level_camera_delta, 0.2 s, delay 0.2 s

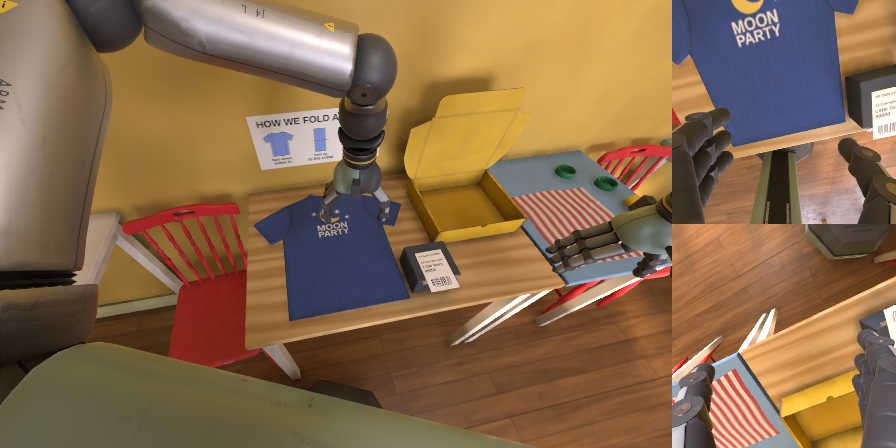R 508 439 245, 0 100 0, -98 0 20, 126, tips 0 -75 145, 23 74 147, 0 74 147, -23 74 147. L 40 436 374, 0 100 0, 99 0 -14, 99, tips 0 61 146, 23 -56 147, 0 -56 147, -23 -56 147. Base. Head 11 52. Camera 684, 0 79 62, 100 0 0

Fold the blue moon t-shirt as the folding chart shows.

R500500500500500500500 L422524542500491500475t500490500i500517500m500517500r500517500 B500500500 E499500
